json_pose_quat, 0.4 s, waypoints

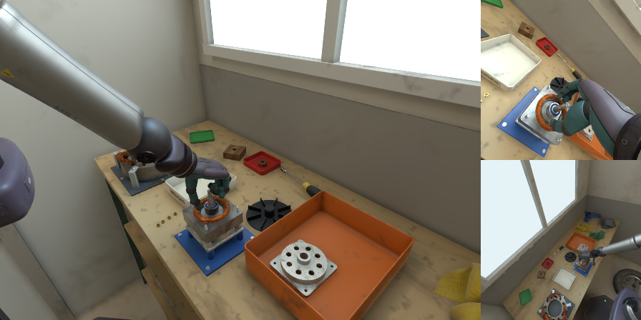R 460 -203 959, 2 0 -100, 99 12 1, 46, tips 15 16 124, 24 77 125, 6 78 125, -10 41 65, -22 39 59. Base. Camera 221 -652 1360, 51 69 -51, 78 -62 -5
{"arm": {"position": [0.460, -0.203, 0.959], "rotation": [0.007, 0.662, 0.750, 0.004], "gripper": 0.046, "thumb": [0.015, 0.016, 0.124], "index": [0.024, 0.077, 0.125], "middle": [0.006, 0.078, 0.125], "ring": [-0.010, 0.041, 0.065], "little": [-0.022, 0.039, 0.059]}, "base": [0.000, 0.000, 0.000]}

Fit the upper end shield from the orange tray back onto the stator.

{"arm": {"position": [0.481, -0.246, 1.007], "rotation": [0.003, 0.771, 0.636, 0.001]}}
